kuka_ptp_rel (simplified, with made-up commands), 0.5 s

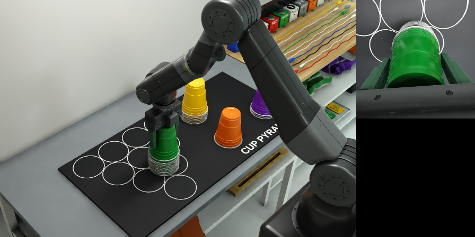R joints -13 53 82 0 44 13, 594 51 134, 0 0 -100, 0 -100 0, 80. Torso joints 533. Base. Camera -198 806 1143, 53 -55 -65, -70 -71 2

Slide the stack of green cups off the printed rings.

PTP_REL {A1 -7.47, A2 -1.42, A3 3.30, A4 0.60, A5 -1.71, A6 7.05}
GRIP(77.2)
